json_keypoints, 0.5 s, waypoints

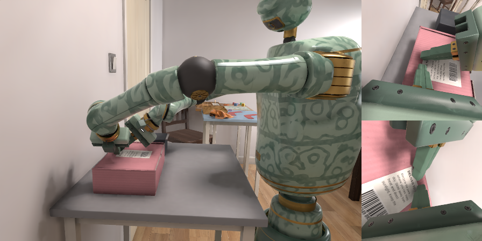R 642 17 95, 75 2 -66, 67 0 75, 0. L 645 59 96, 5 -72 -69, -100 -5 -1, 0. Base. Camera 397 861 369, 4 -98 -20, -100 -5 2
{"right": {"points": [552.2, 14.5, 174.9, 635.2, 16.9, 87.6, 648.5, 16.9, 102.5]}, "left": {"points": [639.6, 144.8, 179.2, 635.1, 58.0, 95.9, 655.1, 59.1, 96.1]}, "base": [0.0, 0.0, 0.000]}

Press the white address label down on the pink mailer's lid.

{"right": {"points": [536.3, 14.3, 171.1, 619.3, 16.8, 83.9, 632.6, 16.9, 98.8]}, "left": {"points": [639.7, 144.6, 175.2, 634.8, 58.5, 91.1, 654.8, 59.6, 91.2]}, "base": [0.1, -0.1, 0.000]}
